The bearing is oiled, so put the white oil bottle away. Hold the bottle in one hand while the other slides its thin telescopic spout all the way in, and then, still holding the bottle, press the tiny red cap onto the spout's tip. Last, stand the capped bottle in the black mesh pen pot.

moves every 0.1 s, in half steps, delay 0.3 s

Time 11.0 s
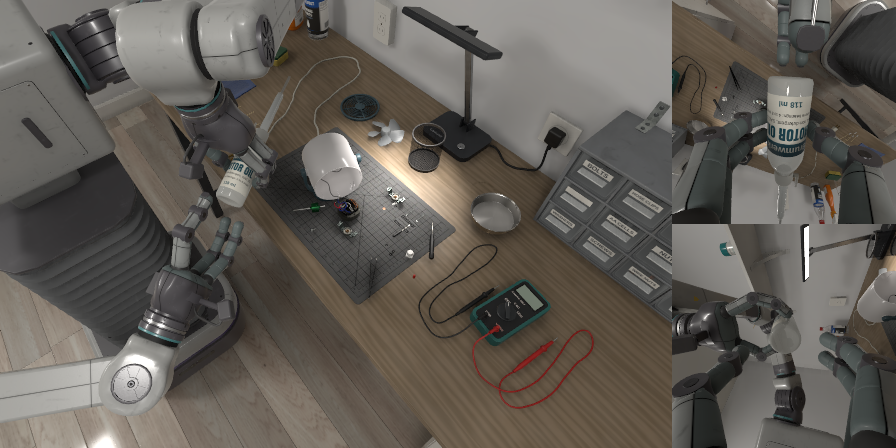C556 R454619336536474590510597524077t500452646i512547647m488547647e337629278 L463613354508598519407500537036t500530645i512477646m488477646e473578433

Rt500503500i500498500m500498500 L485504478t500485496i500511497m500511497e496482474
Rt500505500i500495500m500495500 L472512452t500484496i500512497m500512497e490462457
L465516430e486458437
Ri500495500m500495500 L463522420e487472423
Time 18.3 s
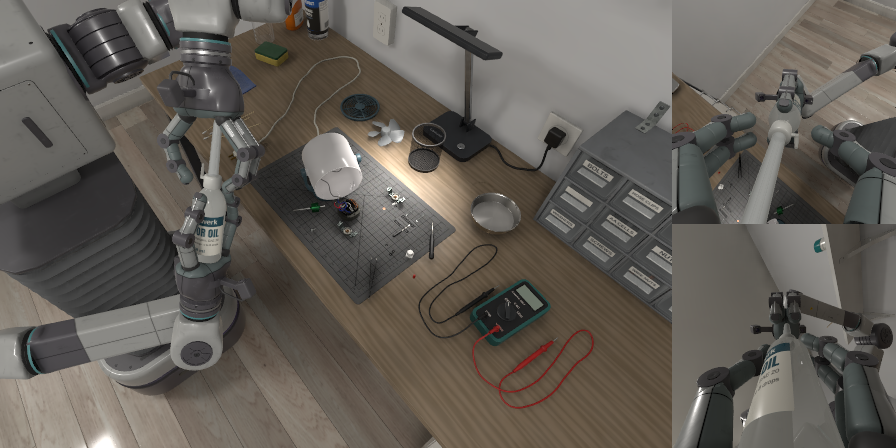C556 R454608335522418553531558576027t500480645i512526646m488522647e345651299 L455605338490580441405511531056t500537635i512464636m488464636e469591460

Ri500495498m500485496 L492516490
hold
hold
L500488510503502503500t500498497i500503496m500503496
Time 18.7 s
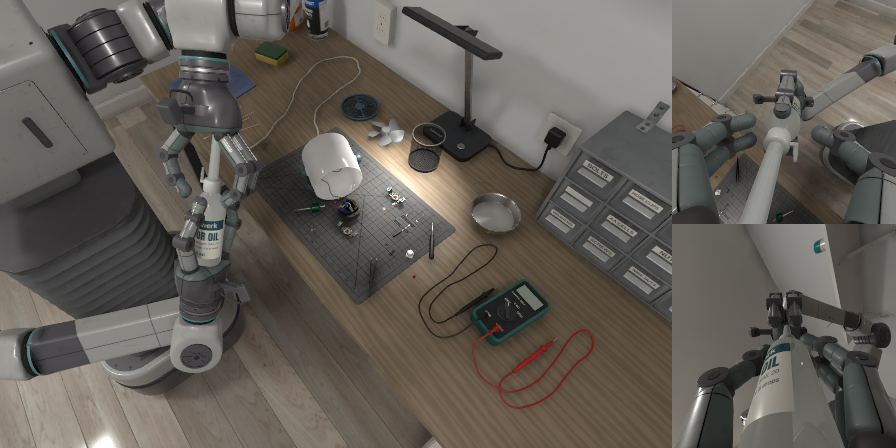C556 R454609335522418553531558575026t500481645i512525646m488523647e345652299 L454608336490580441405511531056t500537635i512464636m488464636e470592459

L508462528506506508500t500492495i500509495m500509495
L517438549508508510500t500489495i500512496m500512496
L525430567510508511500t500491497i500511498m500511498
L532454581509504506500t500494499i500510499m500510499
L539488589510498502500i500506500m500505500
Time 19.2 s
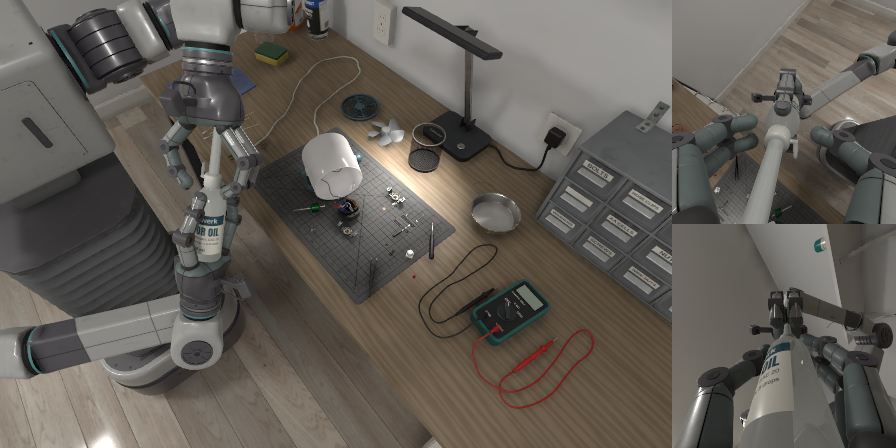C556 R454607336522418553531557576026t500481645i512525645m488523647e345651300 L455603340485581443406506533046t500532631i512470632m488469632e469592460

L550524575512492501500t500493500i500505500m500505500
L561550549515488497500t500496500i500505500m500505500
L568566518517488496500t500497500
L571574496517488498500t500497500i500502500
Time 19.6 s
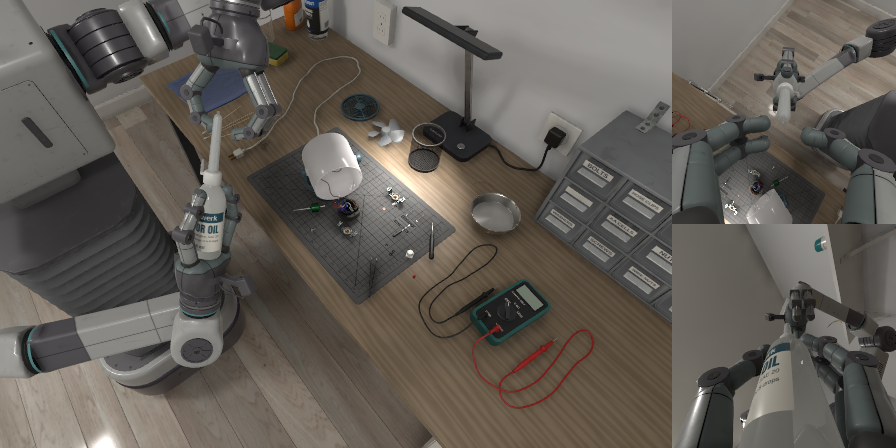C556 R454607336522418553531558576026t500481645i512525645m488523647e345651300 L464597358481584449406500534027t500524630i512480631m488480631e466598468

L569576487517486498500t500496500
L571578488517486496500t500500499i500501499m500501499
L569574487515486495500t500498498i500503499m500503499
L571576488515486497500t500499500i500501500m500501500e515488471
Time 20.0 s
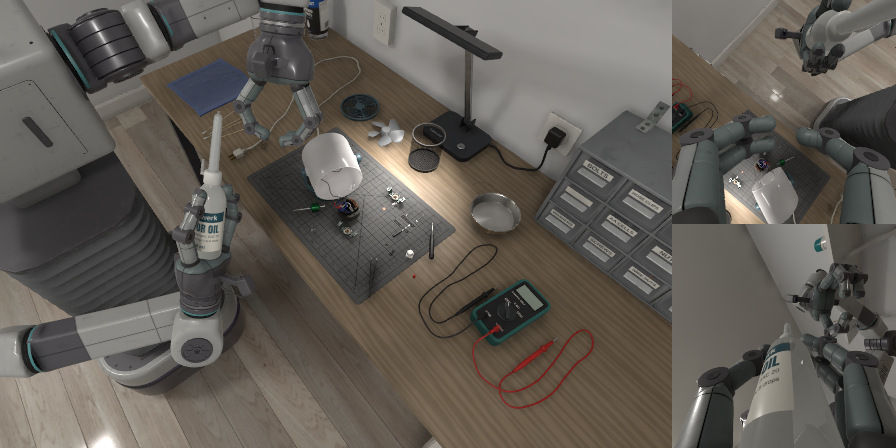C556 R454607336522418553531557576026t500481645i512525645m488523647e345651300 L479612361486590458403497525018t500519630i512484631m488484631e466599468

L571574486515486497500t500497499i500502499m500502499e518484465
L569574487515486495500t500499501i500499501m500499501e520484459
L569576487515486495500e521488454
L569574485515486495500e523488446
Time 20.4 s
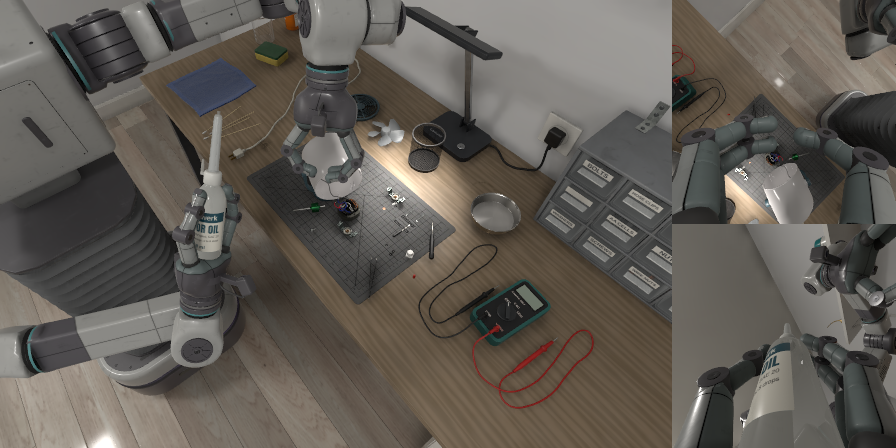C556 R454607336522418553531558576026t500481645i512525645m488523647e345650300 L495629359491594468401496515014t500517629i512486630m488486630e469597462

L571576486515486495500i500499500m500499500e523490436
L569572487515488497500e519494435
L568574489515488497500
L564576488515486495500
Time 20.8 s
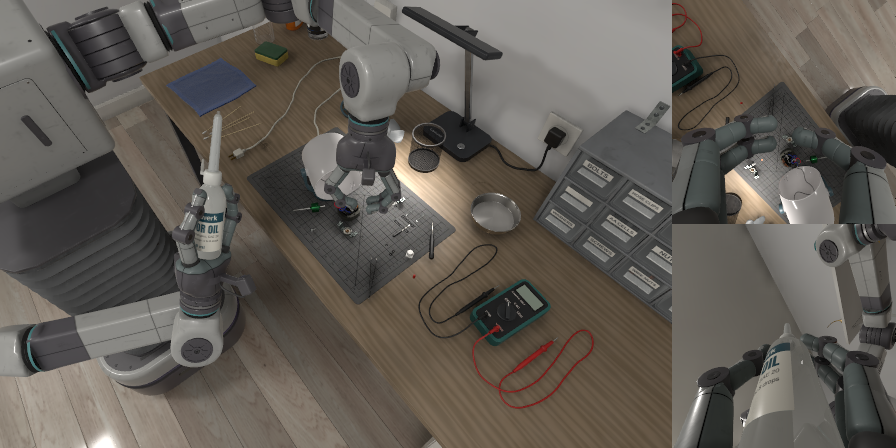C556 R454607336522418553531557576026t500481645i512525645m488523647e345651300 L511647356496598479400497505014t500517629i512485631m488485631e473595451

R496496501 L558582491513488497500
L549588493511490496500
L537594498511490498500
L526596502509492498500
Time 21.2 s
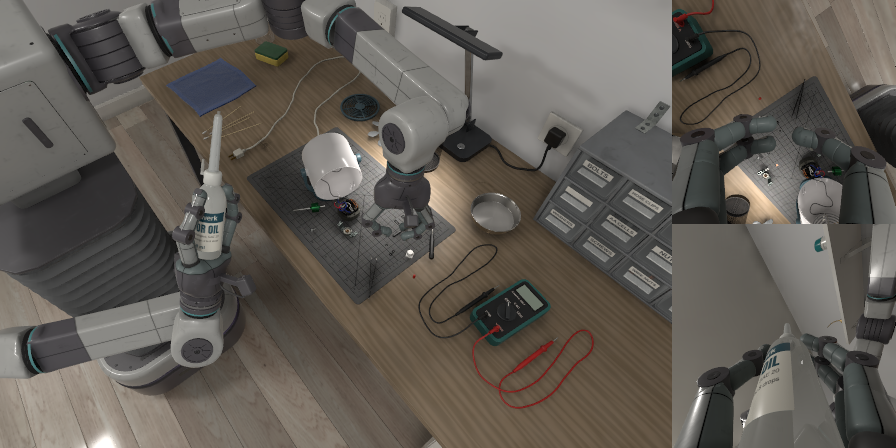C556 R454607336522418553531557576026t500481645i512525645m488523647e345651299 L527665353499600491400499495015t500517629i512485631m488485630e477596436

L516582504506494499500
L510562502504496499500
L504534501
L500516502
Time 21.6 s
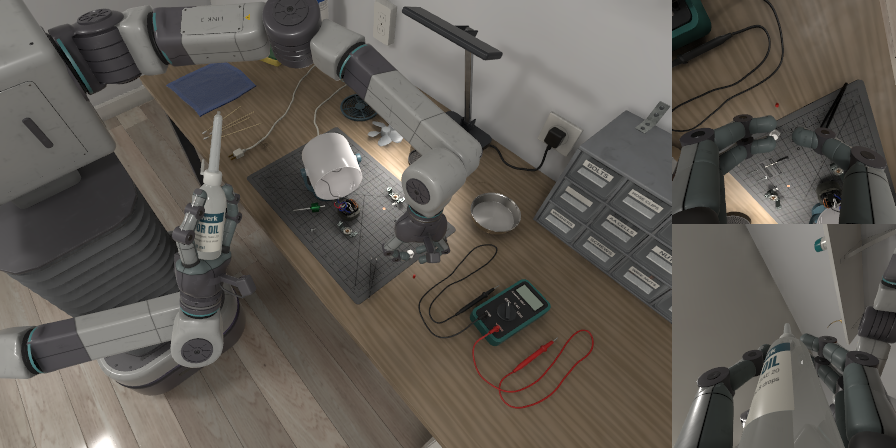C556 R455607336522418553531557576026t500481645i512525645m488523647e345651299 L535686353499600499401499488015t500517629i512485631m488485630e478604424

L498502501
hold
hold
hold
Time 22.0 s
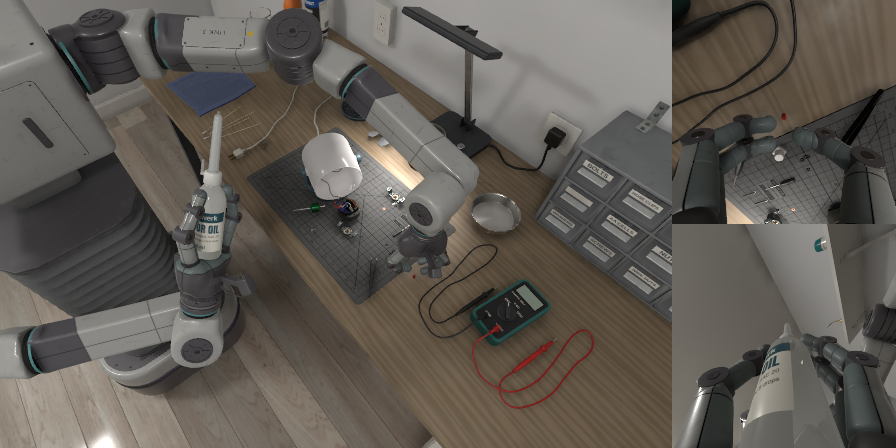C556 R454607336522418553531557576026t500481645i512525645m488523647e345651299 L537694353500600500401500487015t500517629i512485631m488485630e478606422

L498496501
Le499498485
hold
hold
L496514501
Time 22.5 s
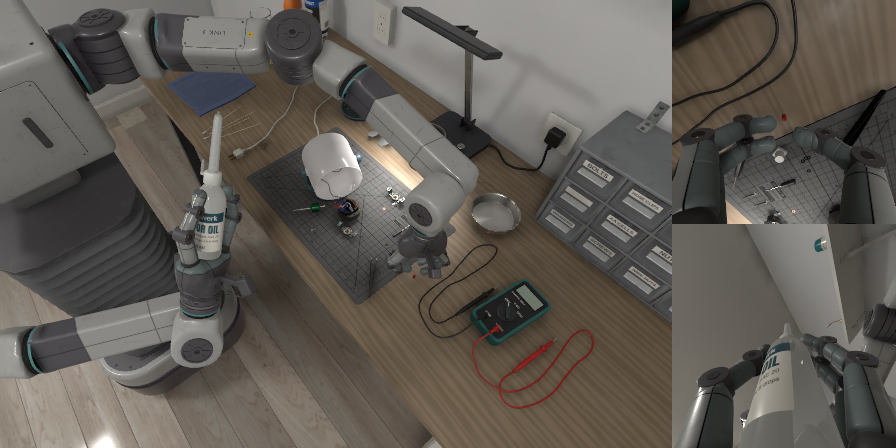C556 R455607336522418553531557576026t500481645i512525645m488523647e345651299 L537694353500600500401500487015t500517629i512485631m488485630e478606422

L497530503
L497530503
L498522501
L496510501
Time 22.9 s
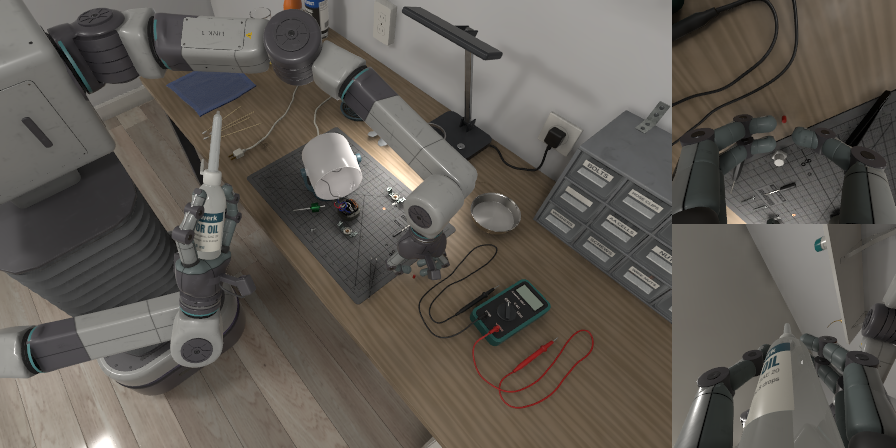C556 R454607336522418553531557576026t500481645i512525645m488523647e345651300 L537697353500600500401500487015t500517629i512485631m488485630e478607421

hold
hold
L498500501
hold
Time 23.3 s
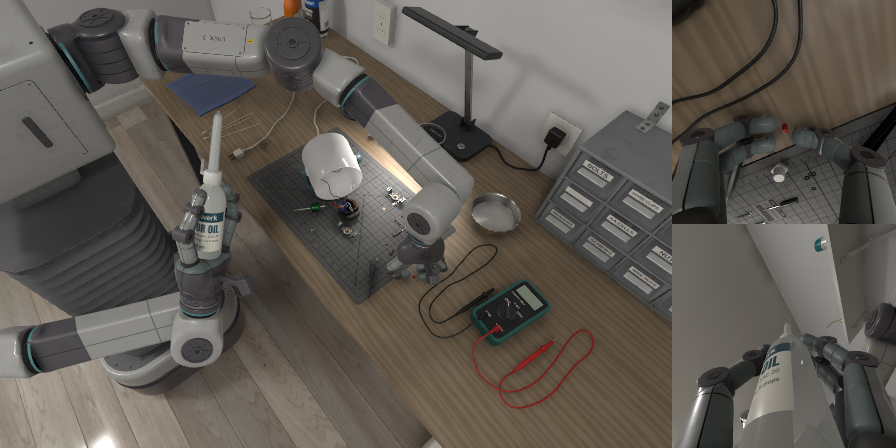C556 R454607336522418553531557576026t500481645i512525645m488523647e345651300 L537701353500600500401500487014t500516629i512485630m488485630e478609420

Li500499501m500499501
Lt500498501i500502501m500502501
Lt500495501i500504501m500504501
L495498503i500505500m500505500
L495498503t500496500i500505500m500505500
Lt500497500i500505500m500505500
Lt500497500i500505500m500505500
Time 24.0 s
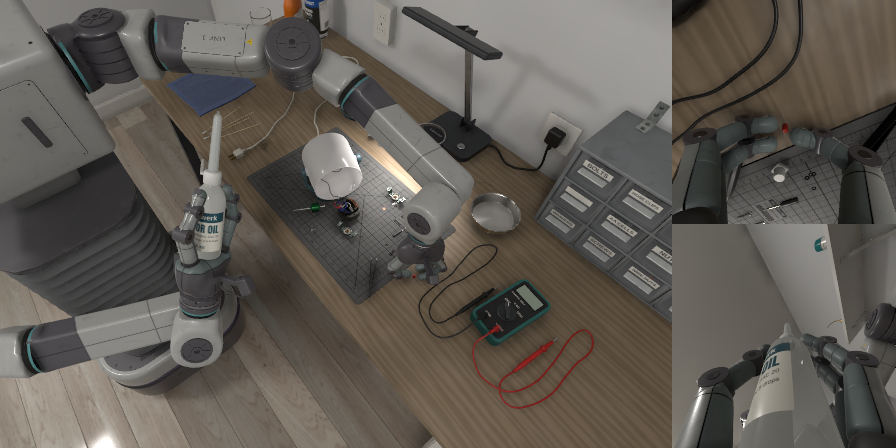C556 R454607336522418553531557576026t500481645i512525645m488523647e345651300 L537701353500600500401500487008t500513630i512488631m488488631e478609420

Lt500497500i500505500m500505500
Lt500499500i500501500
Lt500500499i500501499m500500499
hold
